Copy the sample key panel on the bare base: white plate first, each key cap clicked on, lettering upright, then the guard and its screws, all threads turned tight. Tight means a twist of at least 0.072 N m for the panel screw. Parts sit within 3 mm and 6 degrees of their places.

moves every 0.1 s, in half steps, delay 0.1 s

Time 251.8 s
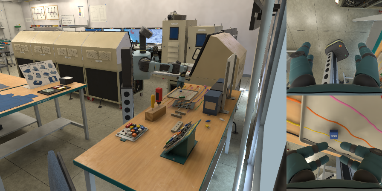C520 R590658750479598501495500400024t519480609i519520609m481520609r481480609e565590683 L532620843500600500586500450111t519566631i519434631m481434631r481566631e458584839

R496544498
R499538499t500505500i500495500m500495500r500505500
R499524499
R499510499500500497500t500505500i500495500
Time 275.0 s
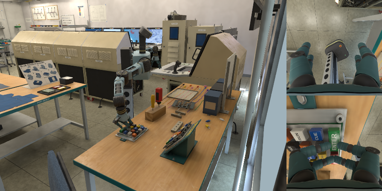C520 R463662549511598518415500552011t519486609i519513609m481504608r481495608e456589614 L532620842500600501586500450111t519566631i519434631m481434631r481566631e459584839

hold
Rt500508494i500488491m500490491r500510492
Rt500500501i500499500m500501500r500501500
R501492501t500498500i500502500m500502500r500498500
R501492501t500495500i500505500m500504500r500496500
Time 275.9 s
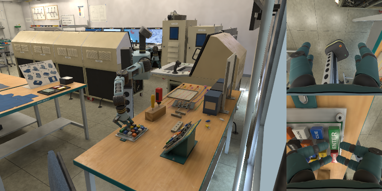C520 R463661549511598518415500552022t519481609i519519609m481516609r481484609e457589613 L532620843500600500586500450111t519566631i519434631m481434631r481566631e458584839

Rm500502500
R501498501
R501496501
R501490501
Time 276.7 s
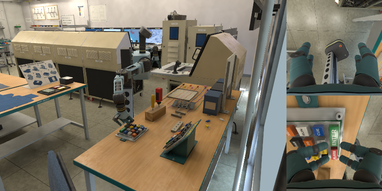C520 R463657549511598518415500552023t519480609i519520609m481520609r481480609e456587614 L532620843500600500586500450111t519566631i519434631m481434631r481566631e458584839

hold
R503498500
hold
hold
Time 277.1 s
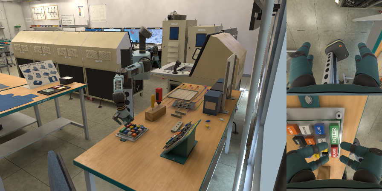C520 R463655549511598518415500552024t519480609i519520609m481520609r481480609e455586614 L532620843500600500586500450111t519566631i519434631m481434631r481566631e458584839

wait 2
R501492501e499500501 L501494501e500492500
R501480501e499488501 L501482501e500482500
R501466501e500472500 L501468501e500468500
R500452500e500456500 L501454501e500456500
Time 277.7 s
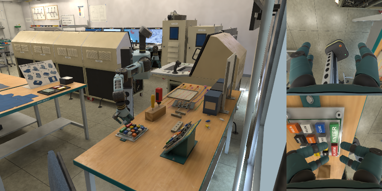C520 R463653549511598518415500552024t519480609i519520609m481520609r481480609e455586614 L532618843500600500586500450111t519566631i519434631m481434631r481566631e459583839

R500444500e499450501 L501444501e503452503
R501448501e499454501 L501450501e503458503
R501452501e500454500 L501454501e501456501
R501454501e501454499 L503456500e500452500
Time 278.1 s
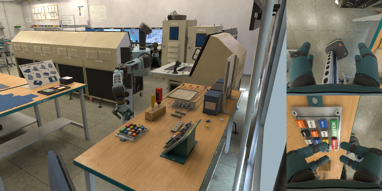C520 R463644549511598518415500552024t519480609i519520609m481520609r481480609e455577614 L532609843500600500586500450111t519566631i519434631m481434631r481566631e459575839

R501448501e500448500 L503450500e500448500
R501448501e500448500 L501448501e500448500
R501444501e500446500 L501446501e500446500
R501444501e500446500 L501446501e500446500
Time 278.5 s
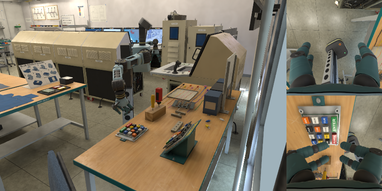C520 R463635549511598518415500552024t519480609i519520609m481520609r481480609e455568614 L532599843500600500586500450111t519566631i519434631m481434631r481566631e459566839

R503444500e501446499 L501446501e500446500
R503446500e501446499 L501448501e500446500
R501448501e501446499 L501450501e500446500
R501448501e500448500 L503450500e499446499
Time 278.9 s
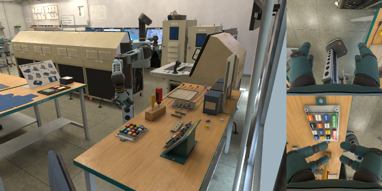C520 R463625549511598518415500552024t519480609i519520609m481520609r481480609e455558614 L532589843500600500586500450111t519566631i519434631m481434631r481566631e459556839

R501454501e501450499 L503456500e499446499
R501466501e503460497 L501468501e497456497
R501482501 L501482501e499472499
Le500492500
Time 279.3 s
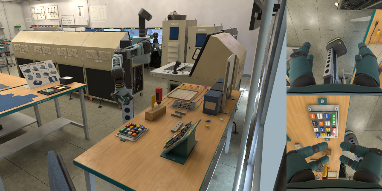C520 R463617549511598518415500552024t519480609i519520609m481520609r481480609e455549614 L532582843500600500586500450111t519566631i519434631m481434631r481566631e458545839

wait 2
L501500501
hold
R503498500t500497500i500504500m500503500r500497500
R520498506500494500500t500494501i500506501m500506501r500494502
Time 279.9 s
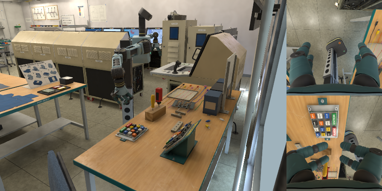C520 R463617549511598518415500552024t519480609i519520609m481520609r481480609e455549614 L532582843500600500586500450111t519566631i519434631m481434631r481566631e459546839

R542498513499488501500
R575500526499476501500
R605500537496468501500
R626502547496460501500
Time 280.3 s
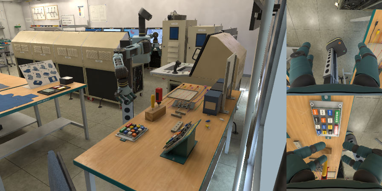C520 R470617551509598518411500546035t519474610i519525610m481525610r481475611e454548615 L532582843500600501586500450111t519566631i519434631m481434631r481566631e458546839

R635502552496458501500e503496497
R637504556497456500500e513500488
R636506559496456498500e521500481
R633508565496454498500e525502480
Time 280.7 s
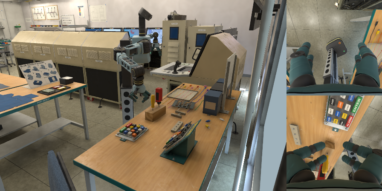C520 R493618560503599516402499522035t519474610i519526610m481526610r481474611e454547615 L532582843500600500586500450111t519566631i519434631m481434631r481566631e458545839

R630510570496454498500e531500474
R626514574496454498500e536500472
R624518578496454498500e548504466
R620520583496454498500e555504465
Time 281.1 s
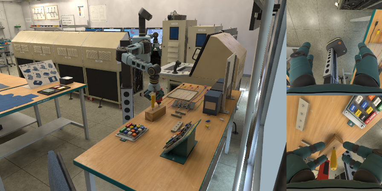C520 R516620572499599513400499493035t519474610i519526610m481526610r481474611e459546611 L532582843500600500586500450111t519566631i519434631m481434631r481566631e459546839

R616524587497454497500e562502464
R610530592496456496500e566502466
R604534597496456496500e575500466
R598538600496456496500e582496468
